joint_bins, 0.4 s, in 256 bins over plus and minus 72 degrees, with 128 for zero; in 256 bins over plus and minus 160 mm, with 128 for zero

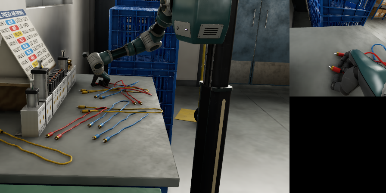R joints -11 54 -6 85 18 -96 163, 300 -599 -4, 21 -37 -90, -87 -49 -1, 12, tips 18 28 106, 17 66 107, 6 43 74, -10 40 66, -21 39 60. Torso joints 761. Base. Camera 759 1225 492, -37 -89 -28, -93 37 5

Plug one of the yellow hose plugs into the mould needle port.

128 128 128 128 128 128 128 10 129 132 128 129 122 128 128 128 128 128 128 128 128 128 128 128 128 128 128
